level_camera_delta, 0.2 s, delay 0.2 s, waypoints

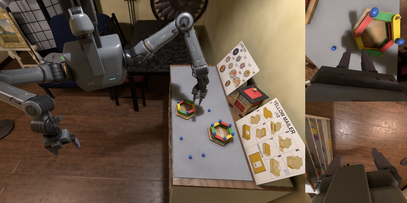R -449 733 360, 0 100 0, -96 0 -28, 94. L 289 906 797, 0 100 0, -84 0 54, 34. Base. Camera 1011, -3 75 66, 100 4 0

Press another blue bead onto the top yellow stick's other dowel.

R500500500 L546512488500501499500 B500500500
